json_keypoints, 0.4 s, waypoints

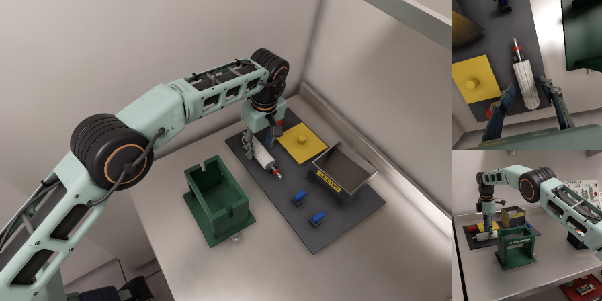R 686 198 59, 0 0 -100, -100 -3 0, 62. Base. Camera 385 -168 723, 26 50 -83, 86 -50 -3
{"arm": {"points": [685.5, 198.3, 178.8, 727.0, 199.2, 59.0, 644.8, 196.3, 58.7]}, "base": [0.0, 0.0, 0.000]}

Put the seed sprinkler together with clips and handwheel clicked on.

{"arm": {"points": [685.7, 198.4, 179.1, 709.3, 198.2, 59.1, 662.2, 197.0, 59.1]}, "base": [0.1, -0.1, 0.000]}
